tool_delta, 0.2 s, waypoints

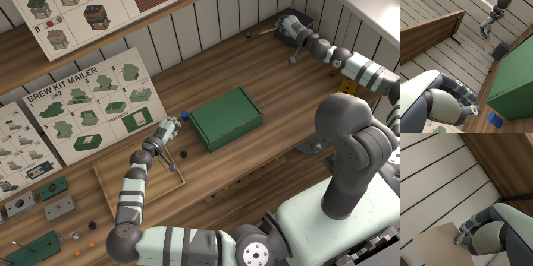R 167 984 1016, -38 63 68, -39 -78 50, 0, tips 13 35 104, 17 45 105, 3 42 105, -10 38 101. L -211 1045 644, 24 81 53, -35 58 -73, 6, tips 12 -30 104, 18 -49 106, 4 -49 105, -11 -49 103. Base. Camera 2030, -11 85 51, 99 13 0

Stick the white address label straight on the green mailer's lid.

R550499492503496503500t500511495i500492496m501496498r499500500 L500500500500500500501t500500500i500500500m500499500r500500500 B500500500
